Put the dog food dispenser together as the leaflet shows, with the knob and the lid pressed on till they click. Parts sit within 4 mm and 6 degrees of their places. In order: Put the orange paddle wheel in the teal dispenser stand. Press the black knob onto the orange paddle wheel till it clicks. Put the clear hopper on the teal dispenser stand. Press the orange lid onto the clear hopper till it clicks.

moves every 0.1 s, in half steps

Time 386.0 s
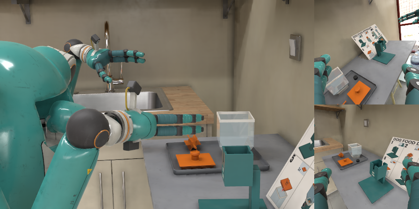C513 R504563482556517581582493444126t500425646i512574647m488574647e432617433 L472553606576520439436535432126t500575645i512426647m488426647e406610623

hold
B501498503
B503492512
B506485524
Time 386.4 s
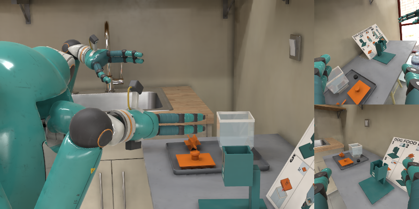C513 R505563483554518582584493446126t500425646i512574647m488574647e433617432 L470553606578519440438535430126t500575645i512426647m488426647e405610622

B509478536
B512473544
B513470550
B514468553
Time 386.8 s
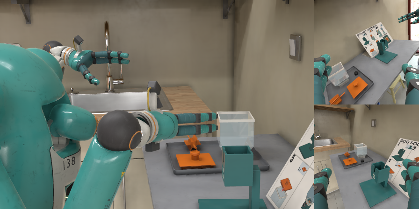C513 R510563482545517588589493456126t500425646i512574647m488574647e446617424 L461553600584520450446535423126t500575645i512426647m488426647e394610609

B514468553
B513470549
B512474543
B509479535
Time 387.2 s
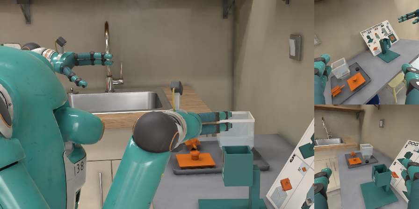C513 R518563483530517594595493471126t500425646i512574647m488574647e462617416 L451553592591520464459536416126t500575645i512426647m488426647e384610591

B506486524
B503494512
hold
hold
